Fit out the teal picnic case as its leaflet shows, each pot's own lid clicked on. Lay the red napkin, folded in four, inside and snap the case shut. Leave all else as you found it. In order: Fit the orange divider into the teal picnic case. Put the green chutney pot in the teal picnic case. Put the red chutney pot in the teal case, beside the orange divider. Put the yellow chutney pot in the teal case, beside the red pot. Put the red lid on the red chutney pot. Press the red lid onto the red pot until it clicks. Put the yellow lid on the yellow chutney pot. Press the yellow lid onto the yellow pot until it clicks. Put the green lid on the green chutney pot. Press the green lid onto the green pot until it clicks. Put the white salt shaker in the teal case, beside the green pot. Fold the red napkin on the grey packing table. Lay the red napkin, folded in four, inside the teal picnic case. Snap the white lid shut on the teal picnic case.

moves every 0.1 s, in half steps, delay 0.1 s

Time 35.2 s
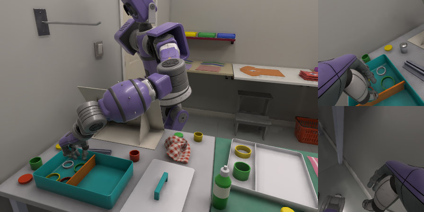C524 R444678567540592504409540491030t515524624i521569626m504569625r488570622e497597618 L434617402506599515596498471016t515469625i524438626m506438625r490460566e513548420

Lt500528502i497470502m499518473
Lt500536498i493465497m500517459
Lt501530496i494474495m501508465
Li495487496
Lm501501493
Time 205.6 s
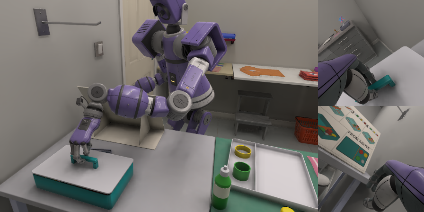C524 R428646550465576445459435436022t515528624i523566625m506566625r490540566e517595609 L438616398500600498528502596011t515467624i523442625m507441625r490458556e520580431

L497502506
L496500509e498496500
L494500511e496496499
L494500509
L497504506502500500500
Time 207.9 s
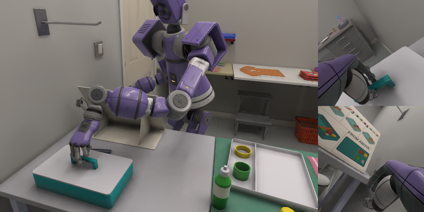C524 R428646551465576445459435436022t515528624i523566625m506566625r490540566e517595609 L437618400499600500528500596010t514467624i525443625m504442624r490457556e519581432

L502532502
hold
L500518502
L500506502
L500498502
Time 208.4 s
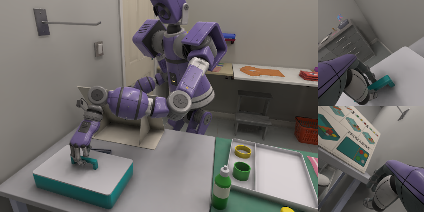C524 R428646551465576445459435436022t515528624i523566625m506566625r490540566e517595609 L437619400499600500528500596010t514467624i525443625m504442624r490457556e519581432

L500490502
L500490502
hold
hold
hold
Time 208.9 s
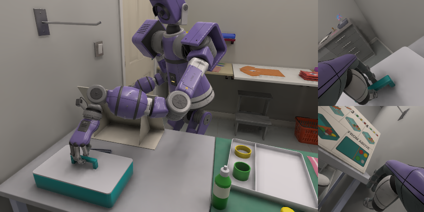C524 R428646550465576445459435436022t515528624i523566625m506566625r490540566e517595609 L437618400500600501528499596010t514467624i525443625m504442625r490457556e519581432

hold
hold
L500502500
L500506500t503472488i496514494m501513493
Lt501490497i499505498m501505498
Lt500501500i500499500m500499500
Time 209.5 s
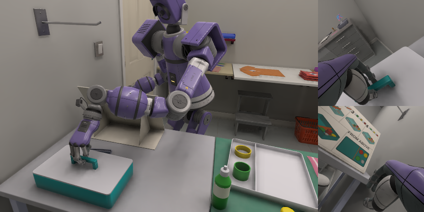C524 R428646550465576445459435436022t515528624i523566625m506566625r490540566e517595609 L437618400500600501528499596010t514468624i525443625m504442625r490457556e519581432

L502502502i501499500
Lt500501500i500498500m499498500
Lt501502500i500498500m499498500
L500502500t501505500i500493500m500495500r500501502
Lt501508500i500488499m501489500r500501505
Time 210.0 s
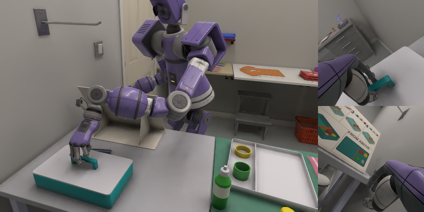C524 R428646550465576445459435436022t515528624i523566625m506566625r490540566e517595609 L437618400500600501528499596016t514470624i525440626m503439625r490457556e519581432

Lt500506500i499491500m502492500r500503506
Lt500503500r500502506
Li499500500m502499500r500501505
Lm501500500
Lr500500502
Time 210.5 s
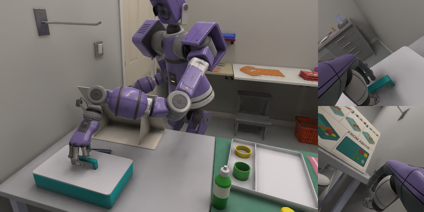C524 R428646550465576445459435436022t515528624i523566625m506566625r490540566e517595609 L437618400500600501528499596033t515477624i524429625m506430625r490460564e519581432

hold
Lr500500501
L500496500t500503500i500496500m500496500
L500480500t500508500i500491500m500491500
L500458500t501513500i500487500m500487500
L500434500
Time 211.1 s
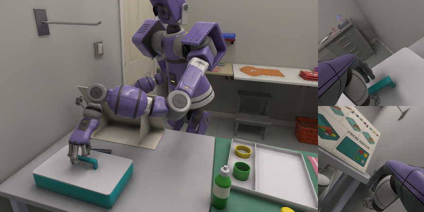C524 R428646550465576445459435436022t515528624i523566625m506566625r490540566e517595609 L437614400500600501528499596048t515485624i524421625m506421625r490460566e519579431

L500416500t500506500e491466482
L500410500e487460481
L500416500
L500436500
L500456500
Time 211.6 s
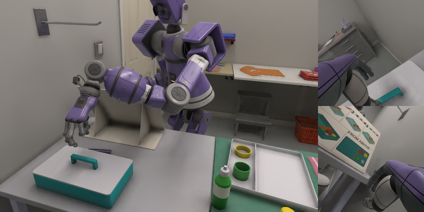C524 R428646550465576445459435436022t515528624i523566625m506566625r490540566e517595609 L437595400499600501528499596060t515491624i524416625m506416625r490460566e516572428

L500478500
hold
hold
hold
hold
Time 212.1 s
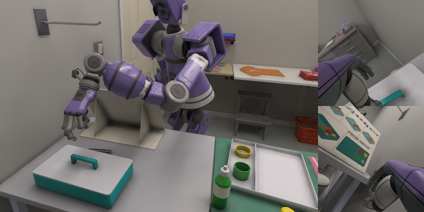C524 R428646550465576445459435436022t515528624i523566625m506566625r490540566e517595609 L437591400500600501528499596060t515491624i524416625m506416625r490460566e515570427

L500500500
hold
hold
hold
hold
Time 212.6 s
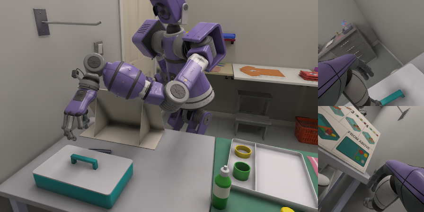C524 R428646550465576445459435436022t515528624i523566625m506566625r490540566e517595609 L437591400500600501528499596060t515491624i524416625m506416625r490460566e515570427

done
